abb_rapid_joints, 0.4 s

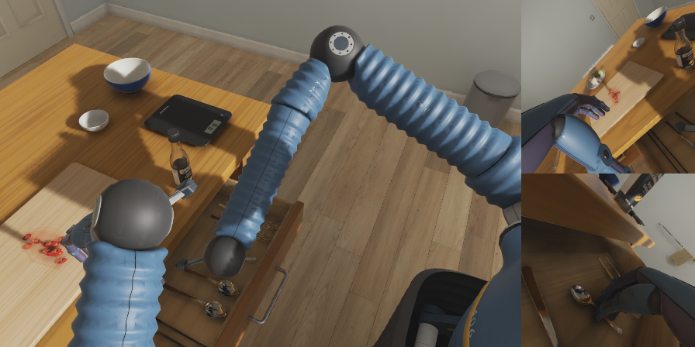R joints 122 10 -123 108 -93 95 -23, 656 1 16, 3 -8 -100, 42 -90 8, 6, tips 14 30 144, 24 50 142, 6 51 143, -10 44 136. L joints 103 51 -62 115 72 -99 57, 689 243 344, 0 0 -100, -100 0 0, 116, tips 15 27 139, 23 -111 142, 6 -111 142, -10 -112 137. Torso joints 223. Camera 341 421 917, 31 -59 -74, -89 -46 -1
T_ROB_R: MoveAbsJ [121.7,9.9,-123.1,107.7,-93.3,95.1,-23.2], vmax, fine, tool0;
T_ROB_R: g_MoveTo 5.5;
T_ROB_R: Set_thumb [14.4,30.3,144.4];
T_ROB_R: Set_index [23.9,50.3,142.4];
T_ROB_R: Set_middle [5.8,51.3,143.1];
T_ROB_R: Set_ring [-10.4,44.2,136.2];
T_ROB_L: MoveAbsJ [102.9,51.4,-62.0,114.9,71.7,-98.9,56.9], vmax, fine, tool0;
T_ROB_L: g_MoveTo 116.2;
T_ROB_L: Set_thumb [15.2,26.9,138.8];
T_ROB_L: Set_index [23.0,-110.9,142.2];
T_ROB_L: Set_middle [6.0,-110.8,142.1];
T_ROB_L: Set_ring [-10.5,-111.5,137.5];
Set_torso [223.1];

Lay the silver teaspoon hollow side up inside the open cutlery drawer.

T_ROB_R: MoveAbsJ [122.2,9.8,-122.6,107.8,-92.7,95.5,-23.3], vmax, fine, tool0;
T_ROB_R: g_MoveTo 14.0;
T_ROB_R: Set_thumb [14.4,23.7,144.4];
T_ROB_R: Set_index [23.6,56.0,141.6];
T_ROB_R: Set_middle [5.8,56.5,142.8];
T_ROB_R: Set_ring [-10.4,51.1,136.6];
